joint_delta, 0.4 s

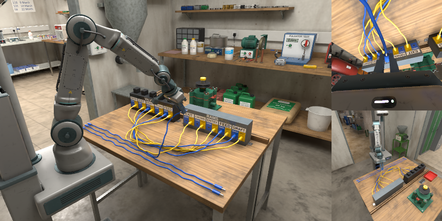R joints 22 12 1 119 18 21 -28, 546 -164 210, 49 -7 -87, 16 99 1, 12. Torso joints 492. Base. Camera -186 -860 664, 61 68 -41, 73 -68 -4

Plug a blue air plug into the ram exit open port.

R484597578497528411436488 B500500500
